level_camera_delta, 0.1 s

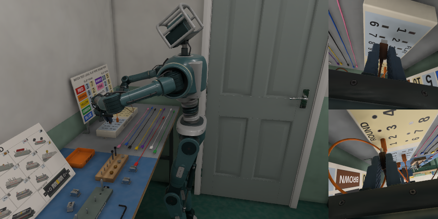R -343 602 1723, -15 68 -72, 98 0 -21, 11. L -353 600 1388, 11 83 54, -98 0 21, 15. Base. Camera 711, 0 36 93, 100 0 0

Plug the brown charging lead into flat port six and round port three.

R501517500500500500489 L500517499499500500485 B500500500
